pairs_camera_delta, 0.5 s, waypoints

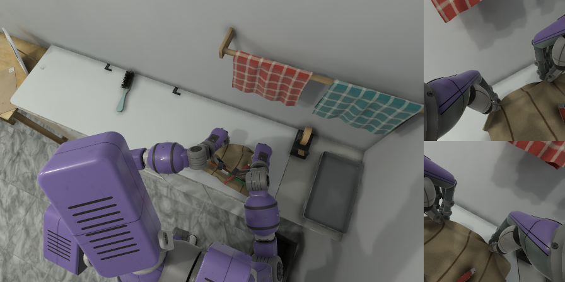R 186 53 1120, 3 10 99, 37 -93 8, 0, tips 14 40 125, 20 52 126, 4 50 125, -12 47 122. L 60 5 1149, 31 19 93, -37 93 -7, 0, tips 14 -40 125, 21 -51 126, 4 -50 125, -12 -47 122. Base. Camera 1965, -8 -36 -93

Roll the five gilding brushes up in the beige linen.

R: position x=+12 y=-10 z=+37 rotation rx=-4.5 ry=-1.3 rz=+0.9 grip=+1 thumb thumb_x=+3 thumb_y=+21 thumb_z=-8 index index_x=-1 index_y=-13 index_z=-5 middle middle_x=+0 middle_y=-4 middle_z=-2 ring ring_x=+0 ring_y=+0 ring_z=+0 | L: position x=+12 y=-10 z=+37 rotation rx=-4.0 ry=-1.9 rz=+1.1 grip=+1 thumb thumb_x=+1 thumb_y=-11 thumb_z=-3 index index_x=-1 index_y=+7 index_z=-2 middle middle_x=+0 middle_y=+2 middle_z=-1 ring ring_x=+0 ring_y=+0 ring_z=+0 | base forward=+0 left=+0 turn_left=+0.0
